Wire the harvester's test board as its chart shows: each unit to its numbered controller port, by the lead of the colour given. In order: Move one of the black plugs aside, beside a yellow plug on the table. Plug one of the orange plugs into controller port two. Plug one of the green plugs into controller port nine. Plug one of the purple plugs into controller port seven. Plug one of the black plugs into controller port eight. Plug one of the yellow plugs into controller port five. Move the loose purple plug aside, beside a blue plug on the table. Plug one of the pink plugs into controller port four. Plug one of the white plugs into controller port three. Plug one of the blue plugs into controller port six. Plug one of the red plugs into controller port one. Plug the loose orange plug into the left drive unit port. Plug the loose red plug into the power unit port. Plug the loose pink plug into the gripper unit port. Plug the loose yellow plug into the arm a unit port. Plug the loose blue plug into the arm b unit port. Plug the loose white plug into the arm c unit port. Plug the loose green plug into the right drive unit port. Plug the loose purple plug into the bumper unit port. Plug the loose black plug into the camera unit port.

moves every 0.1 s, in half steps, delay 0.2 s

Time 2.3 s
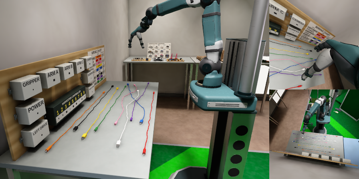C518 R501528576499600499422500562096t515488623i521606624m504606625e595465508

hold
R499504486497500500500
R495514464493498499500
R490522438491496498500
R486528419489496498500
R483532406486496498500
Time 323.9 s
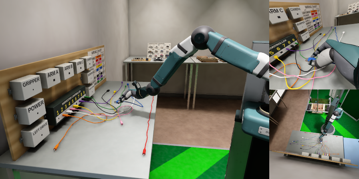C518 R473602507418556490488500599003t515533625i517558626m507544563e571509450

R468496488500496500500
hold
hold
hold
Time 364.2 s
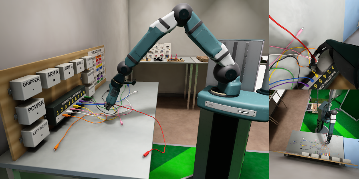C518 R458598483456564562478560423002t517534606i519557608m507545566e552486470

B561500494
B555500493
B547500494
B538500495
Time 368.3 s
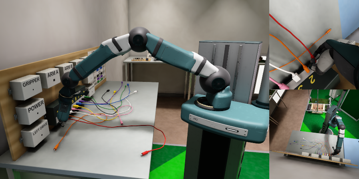C518 R409608460465569563487563424001t517534607i518556609m507545563e504510439

R489500501498500499500
R492502501500502497500
R493500502t500509495i502489493m500501499
Rt500511494i502488492
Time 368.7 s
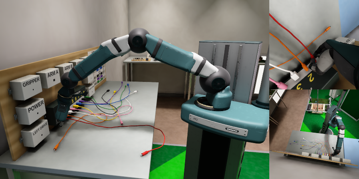C518 R406608460464569563485563424001t517534607i518556609m507545563e503512439

R496498502500500500500t500513493i503486491
Rt501515492i503485490
Rt501517490i500485489
Rt502518489i502483487
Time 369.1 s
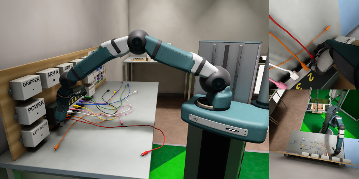C518 R406608460465569563485563424001t517534607i522555608m507545562e503513439

Rt503519488
hold
hold
R499500502
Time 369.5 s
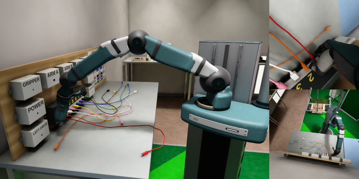C518 R406608460465569563486563424002t516534607i519556609m507545562e503513439

R499502502
hold
R496502502
R496500502
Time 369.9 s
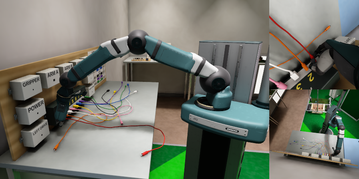C518 R406608460465569563486563424002t517534607i519556609m507545562e503513439

hold
R496500502
hold
hold
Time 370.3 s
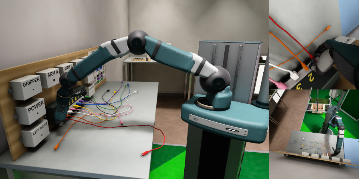C518 R406609460465569563486563424002t517534607i519556608m507545562e503513439

R492498501497504495500
R487498499496508489500
R484500500496508489500
R485500503496506489500
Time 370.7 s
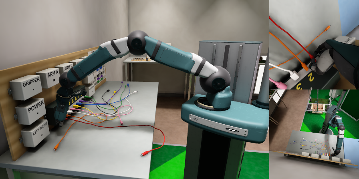C518 R405609460469571563486562423002t517534607i519556608m507545562e501516439

R485498503498504490500
R485498503498504493500
R488498505
R491498508500502500500
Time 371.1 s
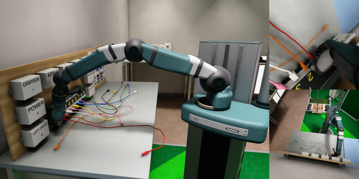C518 R404609460476574563488562422002t519534607i519555608m507545562e499522439

R492498503
R493500499
Ri503484489
R493500502
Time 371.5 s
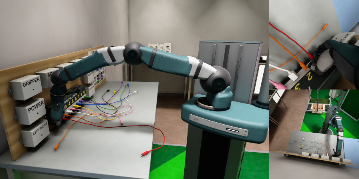C518 R403609460478575563488562422002t520533607i520555607m507546562e498524439

hold
hold
hold
R495498503500500503500
